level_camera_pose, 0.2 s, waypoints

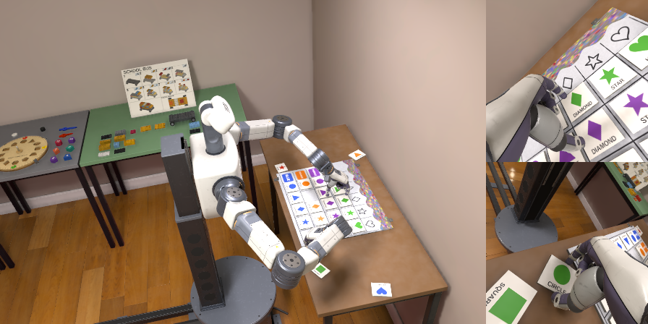R 135 1457 1188, 0 100 0, -73 0 69, 34, tips 15 13 124, 15 80 125, 6 44 71, -10 41 63, -22 40 57. L 272 1422 1478, -11 99 0, -99 -11 -7, 49, tips 15 -3 125, 15 -91 125, 6 -43 74, -10 -40 66, -22 -39 59. Base. Camera 1474, -7 63 78, 99 11 0
R534864547500600500427500569034t500500500i500500500m500500500r500500500l500500500 L568855619489599500401489493049t500500500i500500500m500500500r500500500l500500500 B500500500

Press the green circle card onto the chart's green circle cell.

R534860549500600500427500568031t500503500i501498500r500500501 L571854627491600502401490503049 B499500500
